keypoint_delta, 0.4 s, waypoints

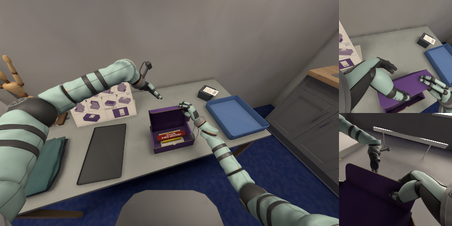R 54 439 442, -75 22 62, -7 -96 27, 0, tips 14 34 103, 18 44 106, 5 43 104. L -51 372 448, 73 63 -26, 20 -57 -80, 66, tips 12 0 104, 18 -79 106, 4 -78 105. Base. Head 0 45. Camera 685, 0 74 67, 100 0 0

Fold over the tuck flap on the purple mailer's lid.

R500550495498449512500447502t502525487i497478490m500491496 L500500501502498497500503504t500500500i500500500m500500500 B500500500 E500501
